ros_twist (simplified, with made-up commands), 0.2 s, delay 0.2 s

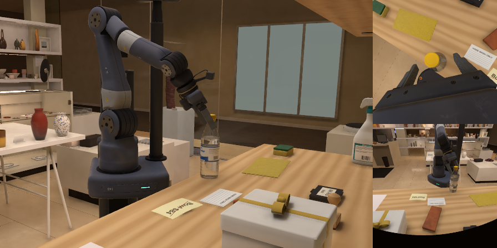R 229 291 1099, -1 53 -85, 100 1 0, 92. Camera 1355 -24 1276, -97 21 -15, 21 98 2

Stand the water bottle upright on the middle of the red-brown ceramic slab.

twist: {linear: {x: 0.002, y: 0.019, z: -0.096}, angular: {x: 0.73, y: 0.13, z: 0.48}}
gripper: {position: 0.092}
